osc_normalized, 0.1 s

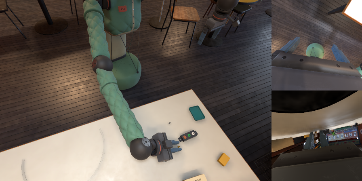R 1146 -315 15, 33 81 -48, -93 38 0, 20. L 803 139 223, 0 0 -100, 0 -100 0, 110. Camera 1169 -606 706, -46 35 -82, 54 84 6

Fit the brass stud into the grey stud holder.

[0.000, 0.000, 0.000, 0.000, 0.000, 0.000, 0.95, 0.000, 0.000, 0.000, 0.000, 0.000, 0.000, -1.00]
